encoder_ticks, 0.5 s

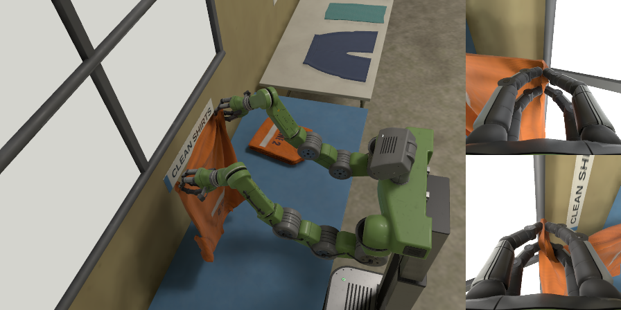R joints -2 74 39 40 143 109 -34, 782 -181 1548, 89 0 -46, -46 0 -89, 0, tips 19 -7 147, 18 9 148, -18 8 148, -18 -7 148. L joints 1 76 33 46 144 112 -37, 782 210 1550, 89 1 -45, 45 0 89, 0, tips 17 6 147, 18 -10 147, -18 -8 147, -18 8 148. Torso joints 772. Base. Camera 189 927 2710, 30 -58 -76, -94 -31 -13
2027,2888,2497,2499,3678,3293,1657,0,19,-7,147,18,9,148,-18,8,148,-18,-7,148,2063,2911,2424,2572,3690,3321,1624,0,17,6,147,18,-10,147,-18,-8,147,-18,8,148,772,0,0,2048

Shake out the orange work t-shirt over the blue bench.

2058,2915,2398,2489,3771,3154,1707,0,18,29,121,18,-40,108,-18,-40,107,-18,40,107,2033,2937,2334,2549,3732,3177,1708,0,18,-30,122,18,40,107,-18,40,107,-18,-42,106,772,0,0,2048
